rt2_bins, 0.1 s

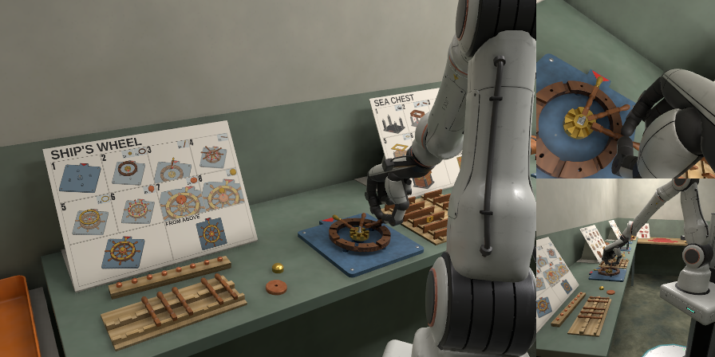R 282 -501 43, 0 0 -100, 73 -68 0, 0, tips 24 54 154, 26 78 157, 9 64 89, -15 61 79, -31 59 72. Base. Camera 81 583 603, 39 -84 -38, -91 -42 -1

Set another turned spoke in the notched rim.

0 129 128 127 128 128 124 255 128 128 128 128 128 128 128 128 128 128 128 128 128 128 128 128 128 128
